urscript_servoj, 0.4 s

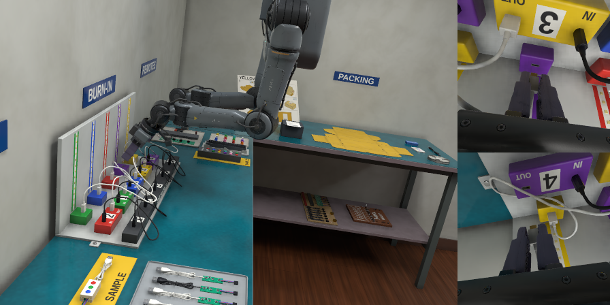R joints 1 -7 -36 90 48 -59 -14, 484 -35 102, 52 0 -86, 0 100 0, 15. L joints 0 -4 -18 89 24 -58 -7, 521 130 72, 51 0 -86, 0 100 0, 15. Torso joints 589. Base. Camera 153 1614 605, 0 -95 -30, -99 -5 14
servoj([0.0143, -0.1214, -0.6306, 1.5680, 0.8406, -1.0283, -0.2393]) # right
rq_move(215) # right
servoj([-0.0086, -0.0695, -0.3166, 1.5522, 0.4156, -1.0055, -0.1172]) # left
rq_move(215) # left
set_torso([0.589])
set_base([0.000, 0.000, 0.0000])

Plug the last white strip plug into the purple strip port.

servoj([0.0084, -0.1218, -0.6271, 1.5614, 0.8278, -1.0146, -0.2318]) # right
rq_move(255) # right
servoj([-0.0124, -0.0725, -0.3093, 1.5400, 0.4027, -0.9864, -0.1131]) # left
rq_move(255) # left
